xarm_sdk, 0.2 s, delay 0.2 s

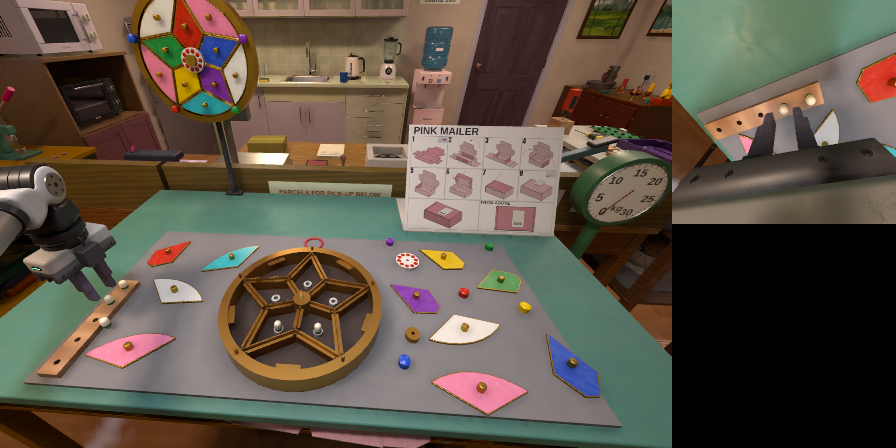R 600 498 924, 0 0 -100, 99 -14 0, 26. Base. Head 4 35. Camera 258 6 1341, 82 6 -57, 7 -100 0
arm.set_servo_cartesian([600.3, 497.7, 923.7, 180.0, 0.1, 81.8])
arm.set_gripper_position(198)
base.move(0.0, 0.0, 0.0)
head.move(4.0, 34.9)

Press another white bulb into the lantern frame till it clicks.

arm.set_servo_cartesian([601.3, 497.7, 917.9, 180.0, -0.1, 81.8])
